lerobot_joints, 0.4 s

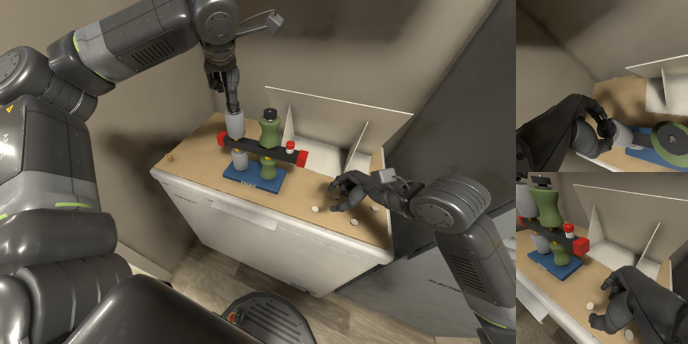R joints 43 30 -34 126 51 -84 55, 421 -41 958, -13 49 -87, 97 26 0, 32, tips 16 15 124, 15 79 125, 6 43 74, -10 40 66, -22 39 59. L joints 121 52 -90 105 75 -104 82, 489 284 1142, 0 0 -100, -82 -58 0, 32, tips 15 -23 124, 24 -70 125, 6 -70 125, -10 -41 66, -21 -39 59. Torso joints 268. Base. Head 23 44. Camera 97 33 1357, 61 29 -73, 40 -92 -2
{"right_j1.pos": 42.7, "right_j2.pos": 30.4, "right_j3.pos": -33.7, "right_j4.pos": 125.8, "right_j5.pos": 51.3, "right_j6.pos": -84.4, "right_j7.pos": 55.0, "right_grip.pos": 33, "right_thumb_x.pos": 15.6, "right_thumb_y.pos": 14.8, "right_thumb_z.pos": 124.2, "right_index_x.pos": 14.7, "right_index_y.pos": 79.1, "right_index_z.pos": 124.9, "right_middle_x.pos": 6.4, "right_middle_y.pos": 43.5, "right_middle_z.pos": 73.8, "right_ring_x.pos": -9.7, "right_ring_y.pos": 39.9, "right_ring_z.pos": 66.0, "right_little_x.pos": -21.7, "right_little_y.pos": 39.4, "right_little_z.pos": 59.5, "left_j1.pos": 121.1, "left_j2.pos": 51.6, "left_j3.pos": -89.9, "left_j4.pos": 105.3, "left_j5.pos": 74.8, "left_j6.pos": -104.1, "left_j7.pos": 81.9, "left_grip.pos": 33, "left_thumb_x.pos": 15.3, "left_thumb_y.pos": -23.3, "left_thumb_z.pos": 124.3, "left_index_x.pos": 23.7, "left_index_y.pos": -70.5, "left_index_z.pos": 125.0, "left_middle_x.pos": 6.5, "left_middle_y.pos": -70.1, "left_middle_z.pos": 125.1, "left_ring_x.pos": -9.8, "left_ring_y.pos": -40.5, "left_ring_z.pos": 66.0, "left_little_x.pos": -21.0, "left_little_y.pos": -39.3, "left_little_z.pos": 59.4, "t1.pos": 267.8, "forward.pos": 0.0, "left.pos": 0.0, "turn_left.pos": 0.0, "pan.pos": 23.5, "tilt.pos": 44.0}

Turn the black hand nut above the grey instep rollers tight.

{"right_j1.pos": 42.7, "right_j2.pos": 30.4, "right_j3.pos": -33.7, "right_j4.pos": 125.8, "right_j5.pos": 51.3, "right_j6.pos": -84.4, "right_j7.pos": 55.0, "right_grip.pos": 33, "right_thumb_x.pos": 16.1, "right_thumb_y.pos": 14.6, "right_thumb_z.pos": 124.7, "right_index_x.pos": 14.7, "right_index_y.pos": 79.2, "right_index_z.pos": 124.9, "right_middle_x.pos": 6.4, "right_middle_y.pos": 43.5, "right_middle_z.pos": 73.9, "right_ring_x.pos": -9.7, "right_ring_y.pos": 39.9, "right_ring_z.pos": 66.0, "right_little_x.pos": -21.6, "right_little_y.pos": 39.4, "right_little_z.pos": 59.6, "left_j1.pos": 117.3, "left_j2.pos": 60.0, "left_j3.pos": -84.1, "left_j4.pos": 106.3, "left_j5.pos": 81.1, "left_j6.pos": -88.3, "left_j7.pos": 48.7, "left_grip.pos": 15, "left_thumb_x.pos": 16.4, "left_thumb_y.pos": -36.7, "left_thumb_z.pos": 121.5, "left_index_x.pos": 22.8, "left_index_y.pos": -65.0, "left_index_z.pos": 124.2, "left_middle_x.pos": 6.4, "left_middle_y.pos": -63.7, "left_middle_z.pos": 123.4, "left_ring_x.pos": -9.8, "left_ring_y.pos": -40.5, "left_ring_z.pos": 63.0, "left_little_x.pos": -21.0, "left_little_y.pos": -39.3, "left_little_z.pos": 56.4, "t1.pos": 267.8, "forward.pos": 0.0, "left.pos": 0.0, "turn_left.pos": 0.0, "pan.pos": 23.4, "tilt.pos": 44.0}
